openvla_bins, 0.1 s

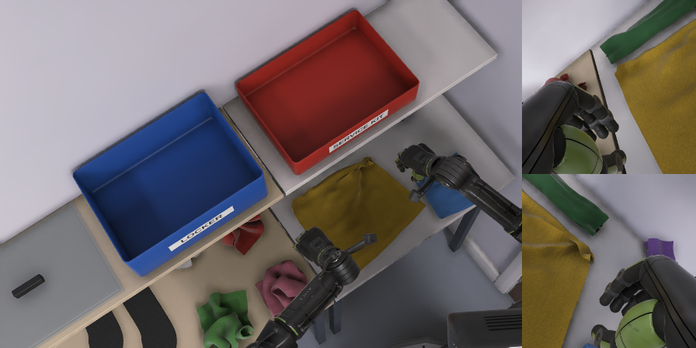R 397 -3 1970, 8 34 94, -62 -72 31, 23, tips 15 29 124, 21 66 125, 4 67 125, -12 67 122, -28 69 109. L 149 194 1913, 6 33 94, 59 75 -30, 21, tips 15 -30 124, 21 -65 125, 4 -66 126, -12 -67 121, -28 -69 109. Base. Camera 1932, -10 -37 -92

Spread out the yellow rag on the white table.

132 137 127 128 127 126 65 128 128 128 128 128 128 128 128 128 128 128 128 128 128 128 138 133 128 127 128 126 62 128 128 128 128 128 128 128 128 128 128 128 128 128 128 128 128 128 128
